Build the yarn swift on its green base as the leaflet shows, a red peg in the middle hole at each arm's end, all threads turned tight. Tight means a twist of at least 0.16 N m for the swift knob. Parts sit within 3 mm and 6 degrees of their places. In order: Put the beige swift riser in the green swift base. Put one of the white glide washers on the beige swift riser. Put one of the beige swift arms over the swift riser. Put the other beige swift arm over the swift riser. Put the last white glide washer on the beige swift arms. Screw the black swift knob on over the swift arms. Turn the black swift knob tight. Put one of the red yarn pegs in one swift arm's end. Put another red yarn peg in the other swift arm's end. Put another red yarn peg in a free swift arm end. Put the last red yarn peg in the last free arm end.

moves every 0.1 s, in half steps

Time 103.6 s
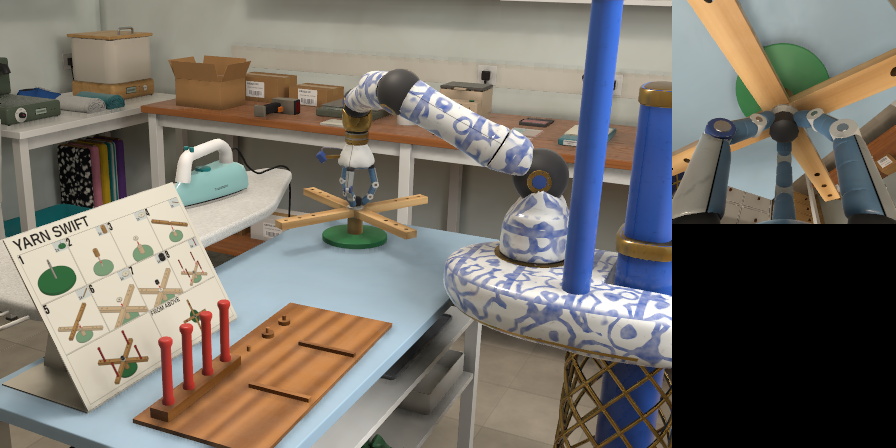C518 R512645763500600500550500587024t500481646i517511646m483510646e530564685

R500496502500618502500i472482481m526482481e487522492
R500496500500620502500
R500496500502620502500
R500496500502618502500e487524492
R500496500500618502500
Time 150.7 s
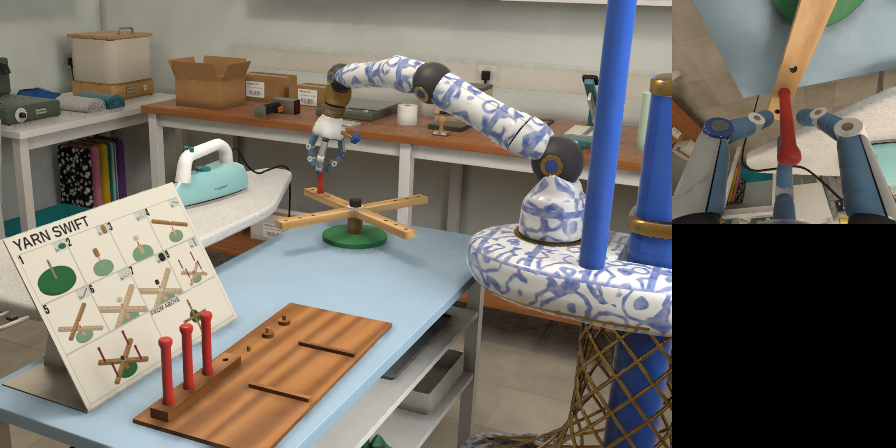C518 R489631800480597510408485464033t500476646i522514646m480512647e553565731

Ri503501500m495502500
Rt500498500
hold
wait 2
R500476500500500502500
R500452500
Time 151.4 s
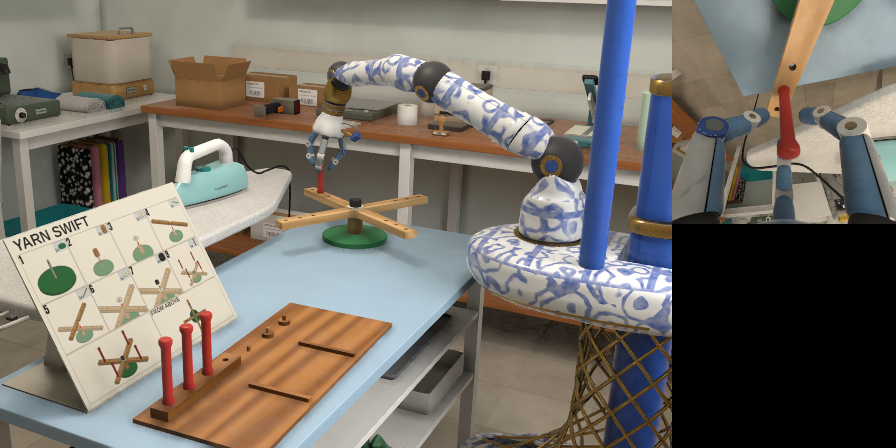C518 R489628800479597510408484464038t500473646i524514647m477513646e554564731

R500434498
R500432498500500502500
R500440500
R500454500
R500476500
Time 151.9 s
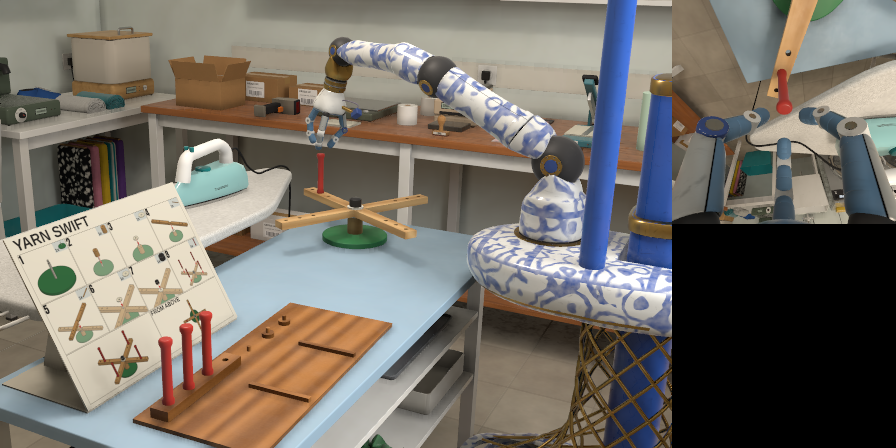C518 R489613800478597511408483464038t500473646i524514647m477513646e556562732

hold
hold
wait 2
B500504500
B500511500
B500520500
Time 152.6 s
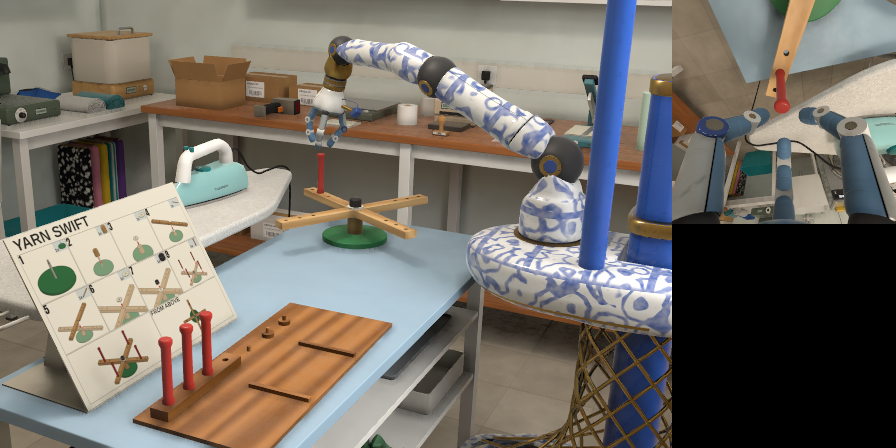C518 R488613798478597510408483464038t500473646i524514647m477513646e556562731

B500529500
B500536500
B500543500
B500548500
B500553500
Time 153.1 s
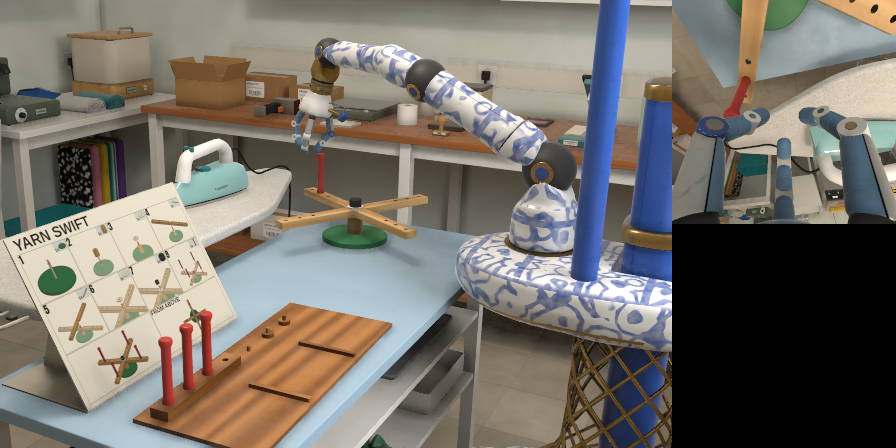C518 R479613781478597510408483464038t500473646i524514647m477513646e546562713

B500556500
B500558500
B500557500
B501556500
B501554500
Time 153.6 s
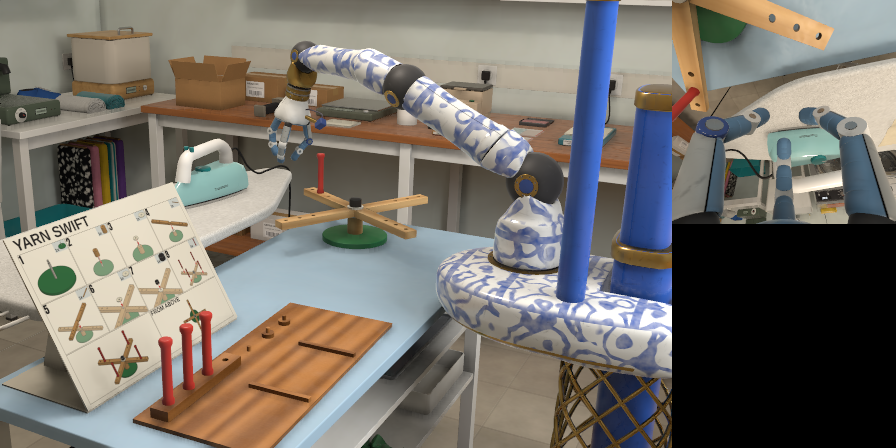C518 R465613754478597510408483464038t500473646i524514647m477513646e532562687

B500551500
B500545500
B500539500
B500531500
B500523499
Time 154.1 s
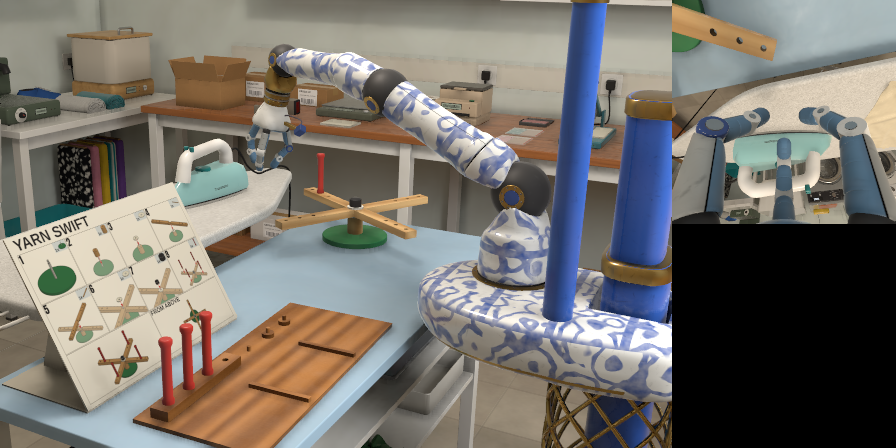C518 R455613735478597511408483464038t500473646i524514647m477513646e522562667

B500515500
hold
hold
hold
hold
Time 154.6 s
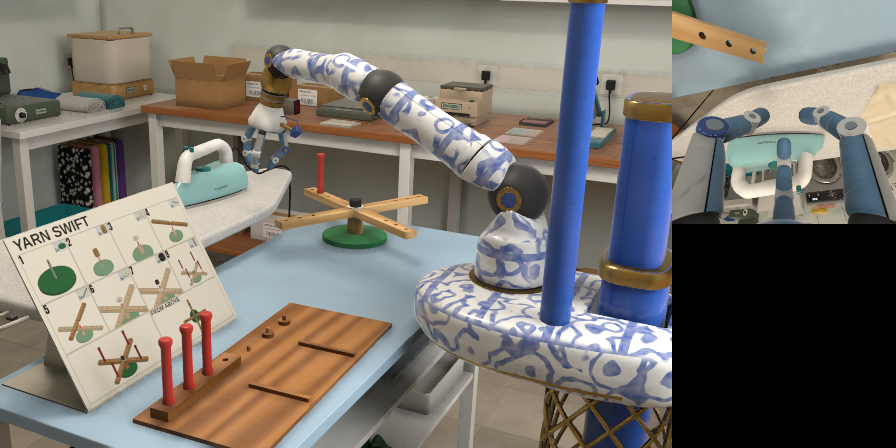C518 R453613732478597510408483464038t500473646i524514647m477513646e520562664

hold
hold
R500486484500496500500
R500474462500492500500
R499472431500486500500
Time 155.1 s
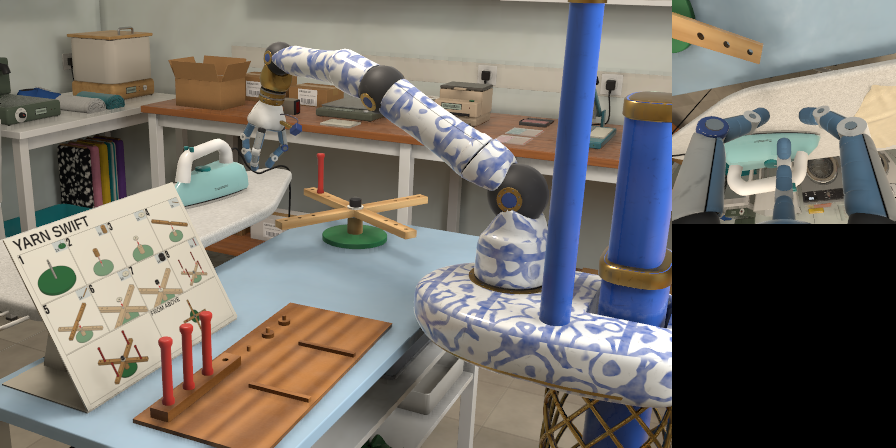C518 R453611728477597510409483462038t500473646i524514647m477513646e521558661

R498480409502482500500
R497488387502480500500
R498492373502478498500
R497496367500476498500
R495500365500476498500e528454423
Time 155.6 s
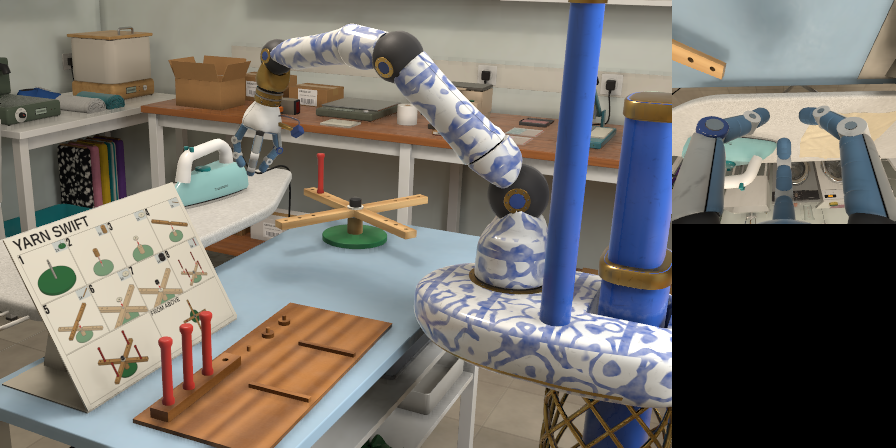C518 R451608698476597507418483445038t500473646i524514647m477513646e526540639

R495504365500476498500
R495506365502476498500
R495508367502476500500
R495508365500476500500
R495508365500476498500
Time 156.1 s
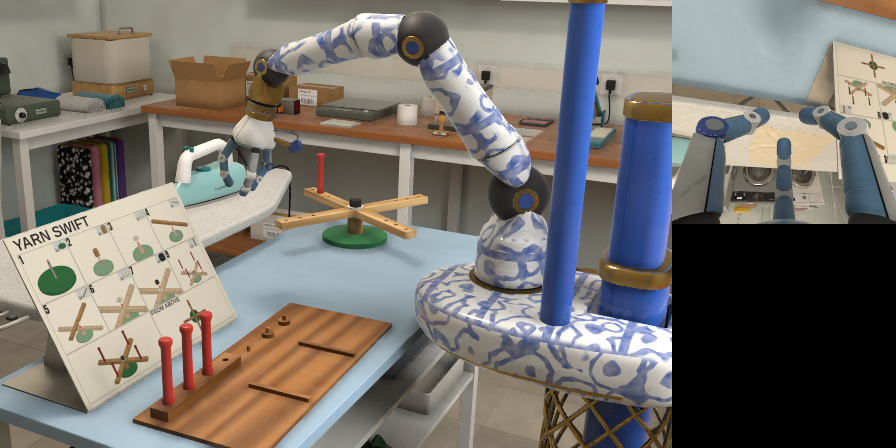C518 R449610662474597503432485428038t500473646i524514647m477513646e535531623

R495510367500476498500
R495512367500476500500e516492457
R495512367500474500500e513496455
R495514367500474500500
R493516367500476500500
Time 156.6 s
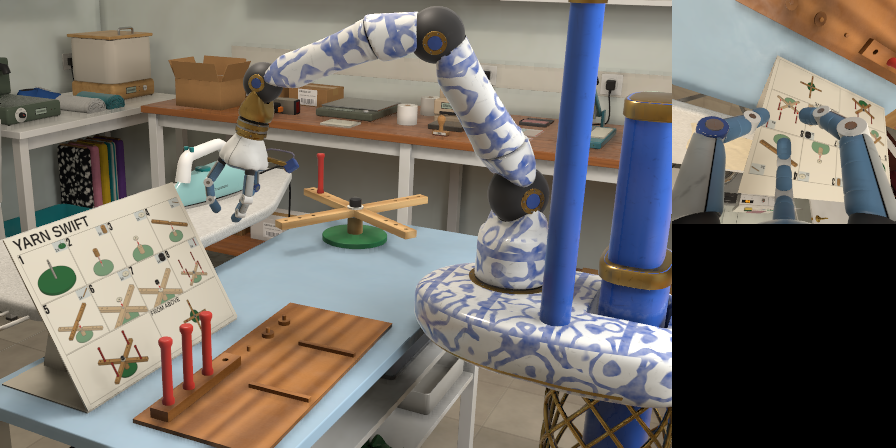C518 R448613627474597499450486415038t500473646i524514647m477513646e540528612

R493518367500476500500
R495518367500476500500
R495520367500476502500
R495522367500476502500
R494526371500476500500e486524452
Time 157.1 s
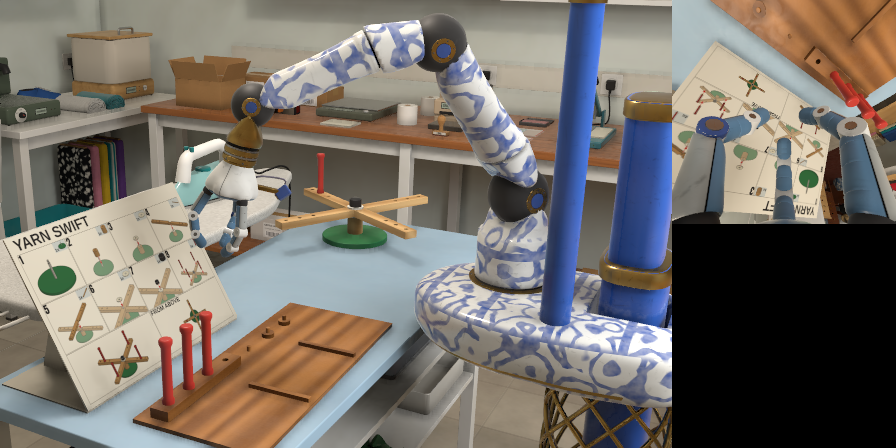C518 R446618592475597494470487406038t500473646i524514647m477513646e538531602

R495526377500476500500e484528450
R495530391500478502500
R497530413500482502500
R497530444498488502500
R499528466498492502500
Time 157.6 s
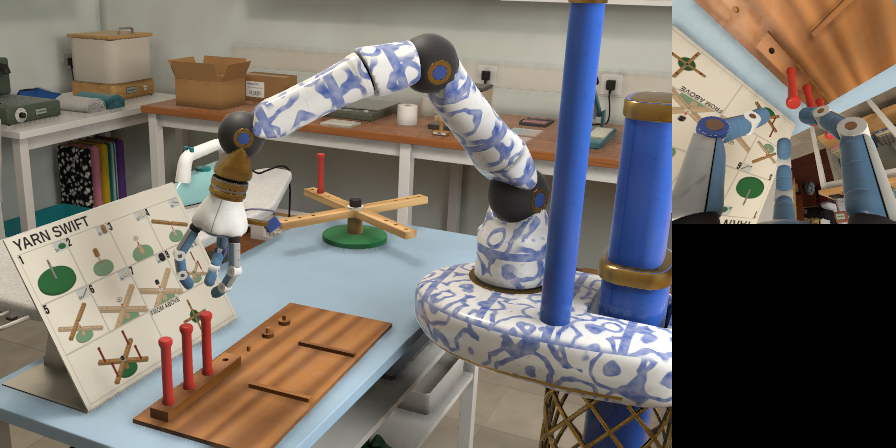C518 R444626567476597491486487402038t500473646i524514647m477513646e534538591

R500518486
R501506496500498500500
hold
R500498502
hold
hold
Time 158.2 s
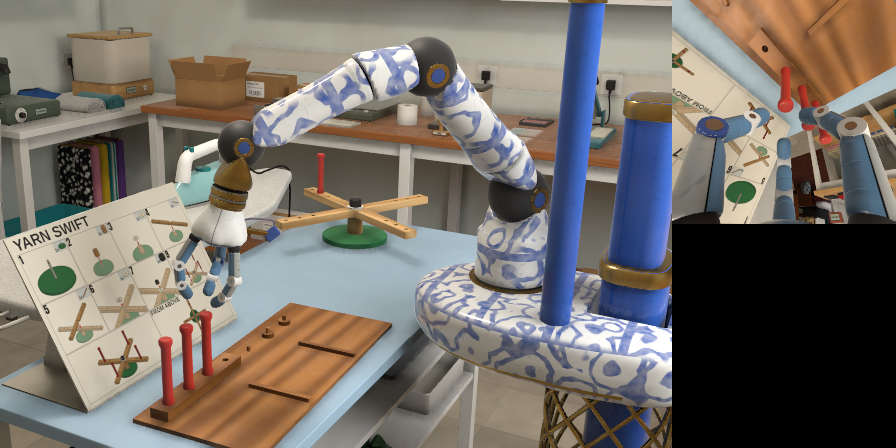C518 R444628565476596490488487402038t500473646i524514647m477513646e533539590

R500522498
R499544496500498500500
R499562496
R500566498
R500558500
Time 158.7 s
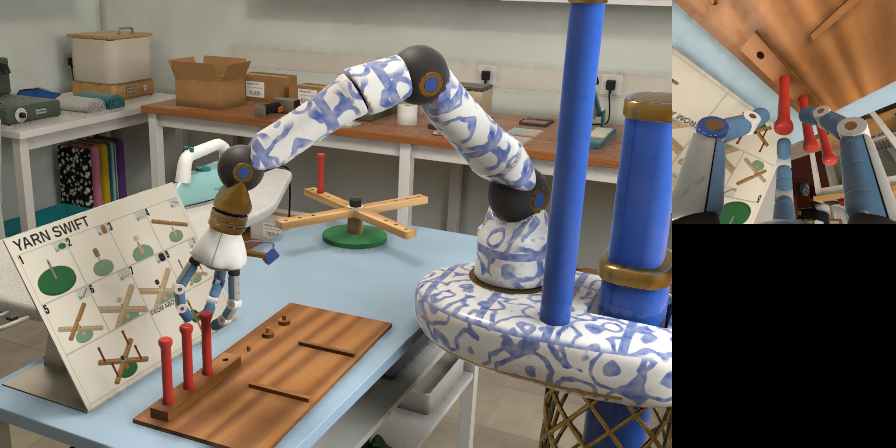C518 R444640564476597490489487401038t500473646i524514647m477513646e530543589

R500544502
R502524502
hold
hold
hold
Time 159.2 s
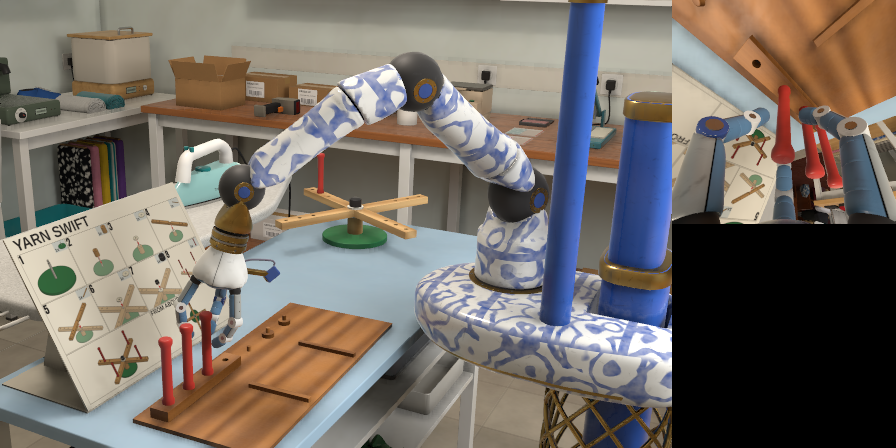C518 R444646564476596490489487401038t500473646i524514647m477513646e528545588

Rt500503500i498498500m502499500
Rt500505500i496497500m504498500
hold
Rt500505500i496498500m504498500
Rt500505500i496498500m504497500
Rt500505500i496498500m504497500
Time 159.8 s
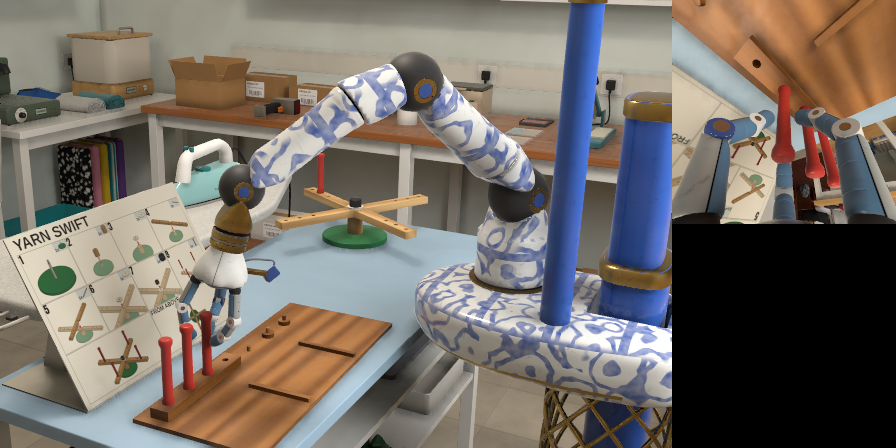C518 R444646564476596490489487401026t500480646i519511647m482511647e528545588

Rt500505500i496498500m504497500
Rt500505500i496498500m504498500
Rt500505500i496498500m504498500
Rt500505500i496497500m504498500
Rt500505500i495497500m505498500
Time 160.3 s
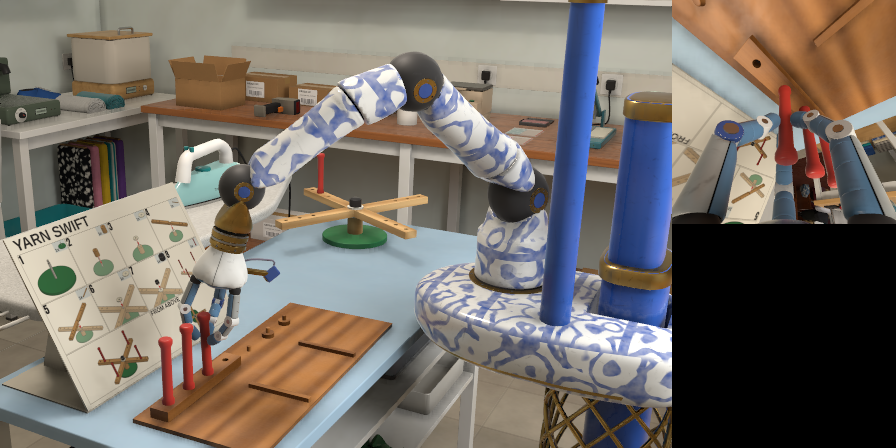C518 R444646564476596490489487401014t500487647i514508647m486508647e528545588

Rt500503498i495497497m505497497
Rt500509495i487493492m513493492
Rt500515491i480488486m520488486
Rt500517490i479488485m520488486
Rt500516491i479488486
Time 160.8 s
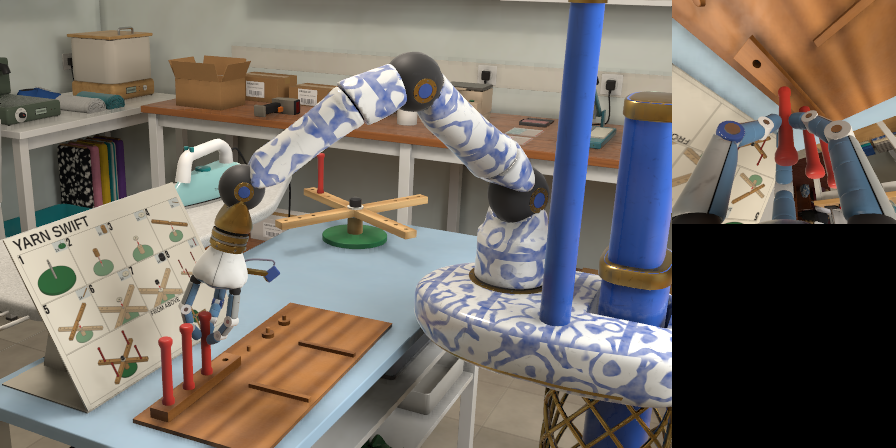C518 R444646564476596490489487401011t500488646i513507646m488506646e528545588

hold
Ri480488487
Rm520489487
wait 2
R498498500
R498498498
hold
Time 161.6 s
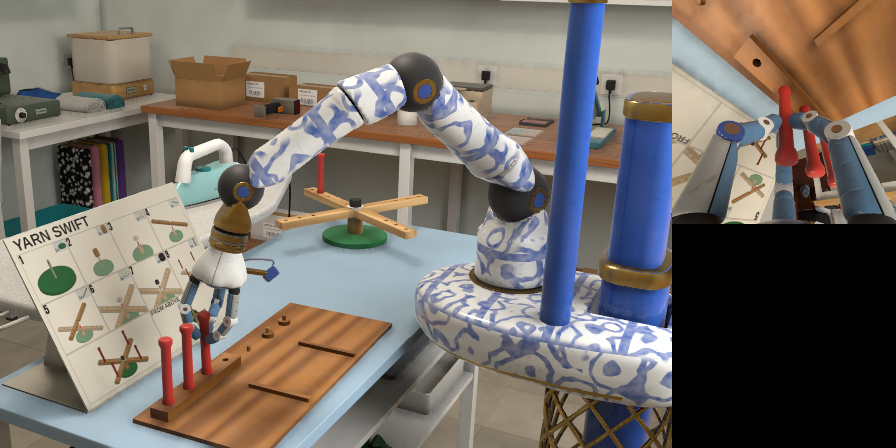C518 R444645564476597490489487401010t500489646i513507646m488506646e528545588

hold
hold
R500484500
R500468500
R503458504500504500500
R506456513500506500500e521480503
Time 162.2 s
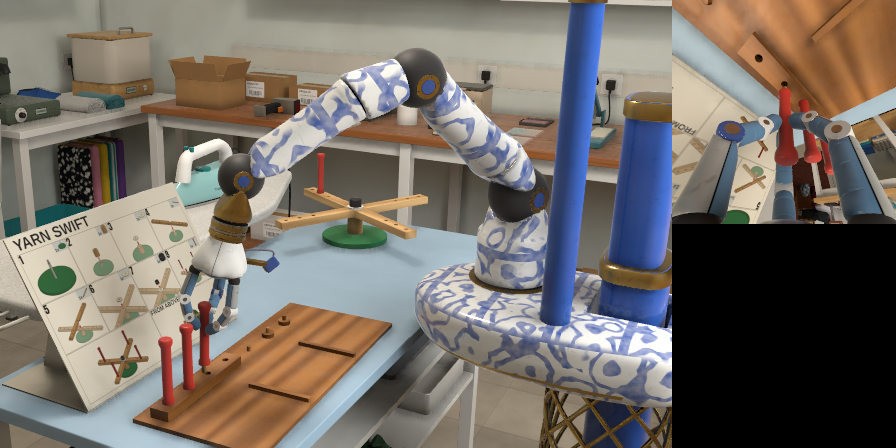C518 R444640564476596490488487402010t500489646i513507646m489506646e530543589

R516454536500512500500e530470511
R528454560500516500500e536458525
R540456587500522498500e544450536
R547458604500524498500e549448543
R552464615500526498500e552452549
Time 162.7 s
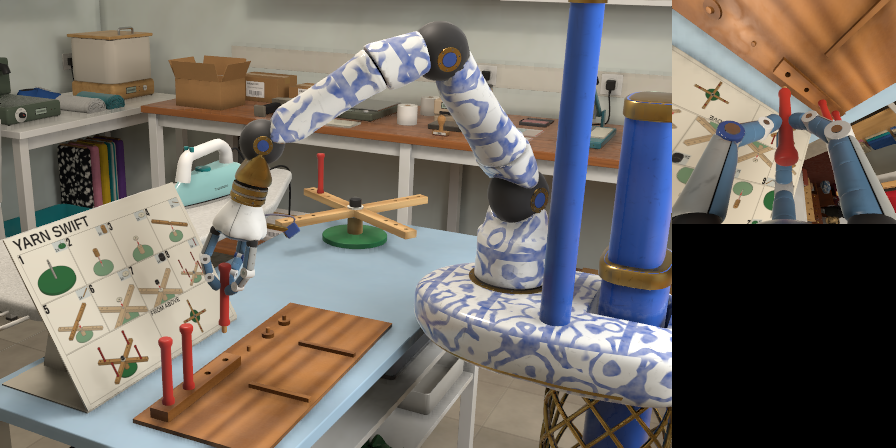C518 R452629581474596494473487405010t500489646i513507646m489506646e540532596

R555470621500528498500e552456549
R556474623501528496500
R555476621501528496500
R556478623501528496500
R556480625502528498500
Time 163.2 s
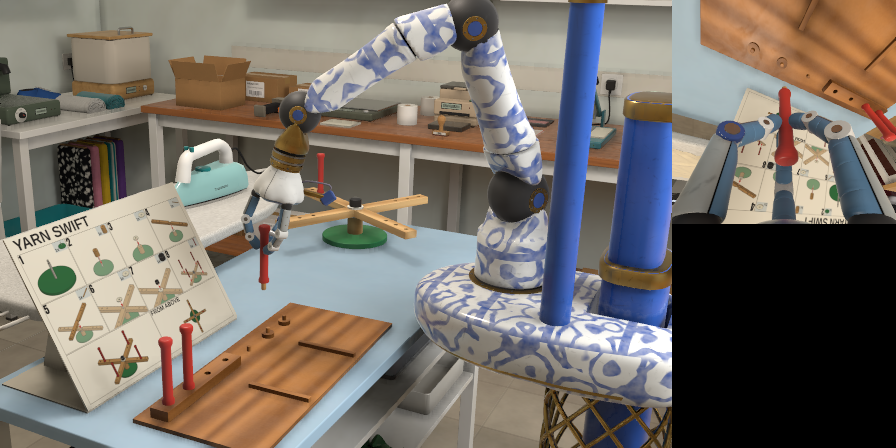C518 R467622613475597499451487414010t500489646i513507646m489506646e554522609

R556482625500528498500
R556484623500528498500
R556486623501528496500
R554486623501526496500
R554486625502526498500
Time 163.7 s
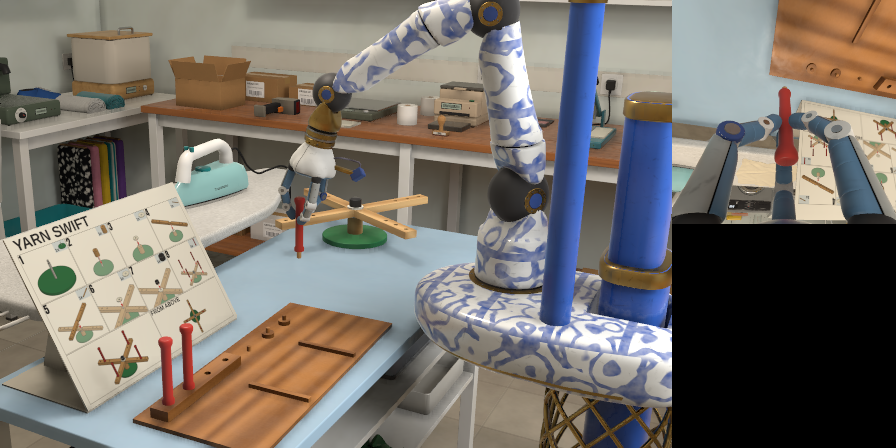C518 R482618645477597505431487429010t500489646i513507646m489506646e564518620

R556486625502528498500
R556488625502528498500
R556490625500528498500i480487486m519490487
R556490625500528498500e483504509
R556490627502528498500
